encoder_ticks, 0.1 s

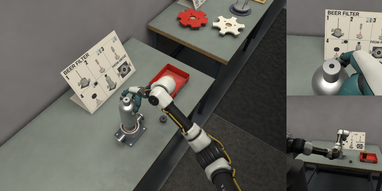R joints 38 49 80 60 -75 28, 578 -489 1075, 20 49 -84, 92 -39 -1, 72, tips 15 4 124, 23 91 125, 5 91 125, -10 43 56, -22 42 51. Torso joints 381. Base. Camera 238 -61 1911, 30 -50 -81, -86 -50 -1
2475,2603,2958,2730,1197,2362,72,15,4,124,23,91,125,5,91,125,-10,43,56,-22,42,51,381,0,0,2048

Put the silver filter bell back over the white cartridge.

2445,2599,2952,2732,1230,2352,57,18,38,120,22,74,125,6,74,123,-10,43,55,-21,41,52,381,0,0,2048
